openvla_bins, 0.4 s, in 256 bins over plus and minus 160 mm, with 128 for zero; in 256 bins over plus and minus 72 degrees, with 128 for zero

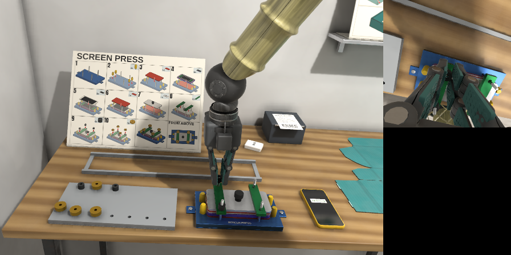R 67 112 778, -2 89 45, 100 1 3, 11. Base. Camera 533, 7 -89 -46

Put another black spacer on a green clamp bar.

128 134 131 128 127 130 17 128 128 128
